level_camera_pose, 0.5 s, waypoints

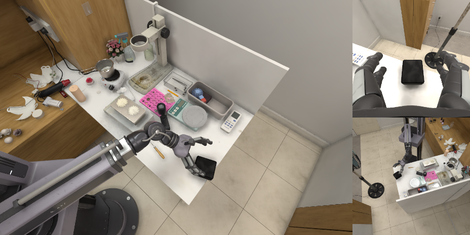R 113 725 222, 80 55 -25, -30 0 -95, 121, tips 18 -69 147, 18 68 147, -18 68 147, -18 -68 147. Camera 886, 0 87 50, 100 0 0
R528681305580555475470500405121t500500500i500500500m500500500r500500500

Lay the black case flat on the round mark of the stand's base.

R528698305581553474470500405121
